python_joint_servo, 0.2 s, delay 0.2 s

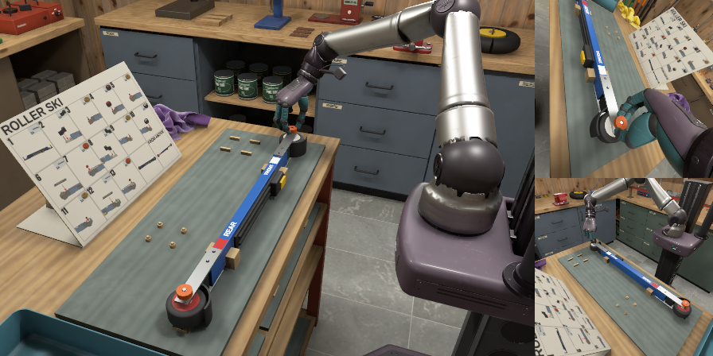R joints 76 55 49 76 -2 62 -90, 487 -316 92, -1 0 -100, 67 75 -1, 20, tips 15 29 124, 24 63 125, 6 63 125, -9 40 59, -21 39 54. Torso joints 680. Base. Camera 176 784 676, 27 -79 -55, -94 -33 1
arm.servo_j([1.328, 0.959, 0.848, 1.329, -0.028, 1.074, -1.571])
arm.gripper.move(0.020)
arm.move_thumb(0.015, 0.029, 0.124)
arm.move_index(0.024, 0.063, 0.125)
arm.move_middle(0.006, 0.063, 0.125)
arm.move_ring(-0.009, 0.040, 0.059)
arm.move_little(-0.021, 0.039, 0.054)
torso.move(0.680)
base.move(0.000, 0.000, 0.000)

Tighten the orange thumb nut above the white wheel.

arm.servo_j([1.223, 0.619, 0.576, 1.756, 0.187, 0.334, -0.839])
arm.gripper.move(0.005)
arm.move_thumb(0.017, 0.042, 0.120)
arm.move_index(0.023, 0.058, 0.123)
arm.move_middle(0.006, 0.058, 0.123)
arm.move_ring(-0.010, 0.040, 0.057)
arm.move_little(-0.021, 0.040, 0.051)
